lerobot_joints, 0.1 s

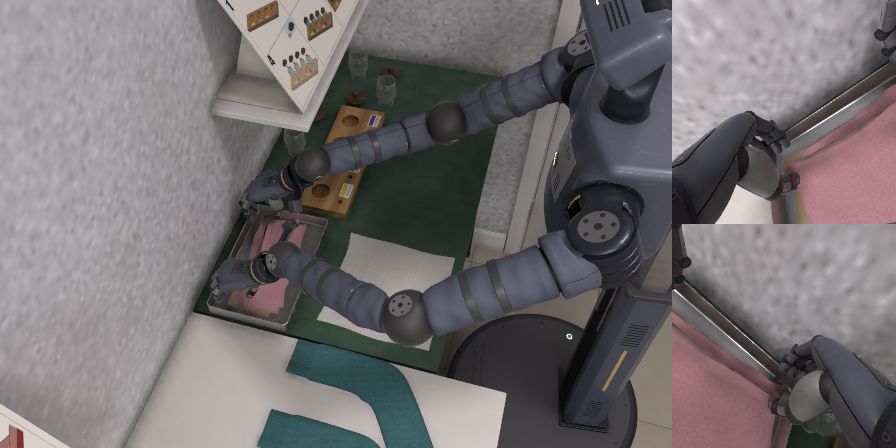R joints 52 0 -44 47 8 -51 37, 745 -48 49, 14 0 -99, 99 4 14, 35, tips 15 22 125, 21 72 125, 4 72 126, -12 73 121, -27 75 109. L joints 67 22 -86 54 42 -37 49, 748 158 48, 14 -1 -99, -99 8 -14, 36, tips 15 -22 125, 21 -72 125, 4 -72 125, -13 -72 122, -28 -75 110. Torso joints 756. Base. Camera 320 950 1372, 15 -60 -79, -98 -18 -5
{"right_j1.pos": 52.5, "right_j2.pos": 0.4, "right_j3.pos": -44.2, "right_j4.pos": 46.6, "right_j5.pos": 8.3, "right_j6.pos": -50.8, "right_j7.pos": 37.1, "right_grip.pos": 37, "right_thumb_x.pos": 14.8, "right_thumb_y.pos": 21.7, "right_thumb_z.pos": 124.6, "right_index_x.pos": 20.9, "right_index_y.pos": 72.3, "right_index_z.pos": 125.3, "right_middle_x.pos": 4.3, "right_middle_y.pos": 72.0, "right_middle_z.pos": 125.6, "right_ring_x.pos": -12.3, "right_ring_y.pos": 72.5, "right_ring_z.pos": 121.2, "right_little_x.pos": -27.4, "right_little_y.pos": 75.3, "right_little_z.pos": 109.4, "left_j1.pos": 67.5, "left_j2.pos": 21.9, "left_j3.pos": -86.4, "left_j4.pos": 53.7, "left_j5.pos": 42.0, "left_j6.pos": -37.4, "left_j7.pos": 48.7, "left_grip.pos": 37, "left_thumb_x.pos": 14.8, "left_thumb_y.pos": -21.8, "left_thumb_z.pos": 124.6, "left_index_x.pos": 21.0, "left_index_y.pos": -72.4, "left_index_z.pos": 125.4, "left_middle_x.pos": 4.1, "left_middle_y.pos": -72.2, "left_middle_z.pos": 125.5, "left_ring_x.pos": -12.8, "left_ring_y.pos": -72.4, "left_ring_z.pos": 121.9, "left_little_x.pos": -27.9, "left_little_y.pos": -75.4, "left_little_z.pos": 109.7, "t1.pos": 756.2, "forward.pos": 0.0, "left.pos": 0.0, "turn_left.pos": 0.0}

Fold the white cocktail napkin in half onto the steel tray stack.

{"right_j1.pos": 51.5, "right_j2.pos": 1.9, "right_j3.pos": -43.8, "right_j4.pos": 52.2, "right_j5.pos": 7.3, "right_j6.pos": -53.6, "right_j7.pos": 38.4, "right_grip.pos": 41, "right_thumb_x.pos": 14.9, "right_thumb_y.pos": 19.2, "right_thumb_z.pos": 124.6, "right_index_x.pos": 20.9, "right_index_y.pos": 74.4, "right_index_z.pos": 125.3, "right_middle_x.pos": 4.3, "right_middle_y.pos": 74.1, "right_middle_z.pos": 125.6, "right_ring_x.pos": -12.3, "right_ring_y.pos": 74.5, "right_ring_z.pos": 121.1, "right_little_x.pos": -27.3, "right_little_y.pos": 77.2, "right_little_z.pos": 109.3, "left_j1.pos": 68.1, "left_j2.pos": 24.3, "left_j3.pos": -85.7, "left_j4.pos": 58.9, "left_j5.pos": 39.0, "left_j6.pos": -39.4, "left_j7.pos": 51.6, "left_grip.pos": 41, "left_thumb_x.pos": 14.9, "left_thumb_y.pos": -19.4, "left_thumb_z.pos": 124.5, "left_index_x.pos": 21.0, "left_index_y.pos": -74.5, "left_index_z.pos": 125.3, "left_middle_x.pos": 4.1, "left_middle_y.pos": -74.2, "left_middle_z.pos": 125.5, "left_ring_x.pos": -12.8, "left_ring_y.pos": -74.4, "left_ring_z.pos": 121.8, "left_little_x.pos": -27.8, "left_little_y.pos": -77.4, "left_little_z.pos": 109.6, "t1.pos": 756.2, "forward.pos": 0.0, "left.pos": 0.0, "turn_left.pos": 0.0}
